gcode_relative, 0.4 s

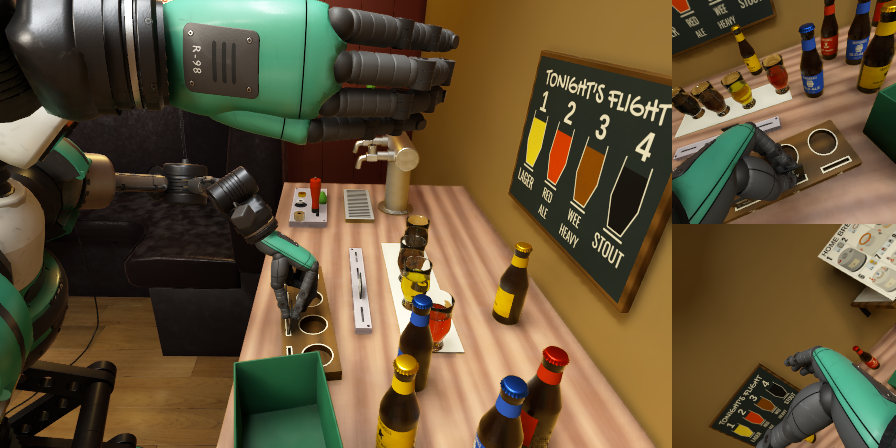R 497 -276 488, 79 61 -4, 61 -79 -6, 96, tips 15 -12 123, 21 106 124, 4 106 125, -13 107 122, -28 104 102. L 498 -23 53, -14 -28 -95, -98 15 10, 0, tips 16 -37 125, 25 -50 126, 7 -50 126, -10 -41 59, -21 -41 53. Base. Camera 375 -580 509, 29 84 -46, 95 -32 3

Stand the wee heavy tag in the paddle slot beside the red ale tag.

T2 G91 G1 X-3.2 Y4.6 Z-7.6 A-6.2 B-5.0 C0.8 S0.0
